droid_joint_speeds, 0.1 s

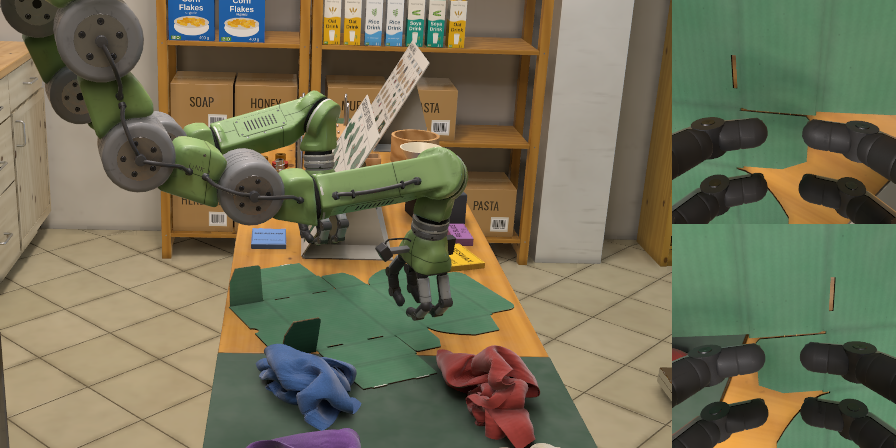R joints 11 16 41 41 147 124 38, 584 -250 914, -1 18 -98, 1 98 18, 18, tips 18 -17 131, 18 17 130, -18 17 130, -18 -18 130. L joints -7 22 21 60 145 128 53, 585 88 916, -1 -17 -98, 1 98 -17, 18, tips 18 17 131, 18 -17 131, -18 -17 131, -18 17 131. Torso joints 799. Base. Camera -272 -1541 1592, 45 83 -33, 88 -47 3

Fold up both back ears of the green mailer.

[0.03, 0.14, -0.07, -0.09, 0.03, -0.05, 0.00, 0.85, 0.000, 0.000, 0.000, 0.000, 0.000, 0.000, 0.000, 0.000, 0.000, 0.000, 0.000, 0.000, 0.04, 0.12, -0.06, -0.12, 0.06, -0.10, 0.01, 0.86, 0.000, 0.000, 0.000, 0.000, 0.000, 0.000, 0.000, 0.000, 0.000, 0.000, 0.000, 0.000, -0.001, 0.000, 0.000, 0.00]
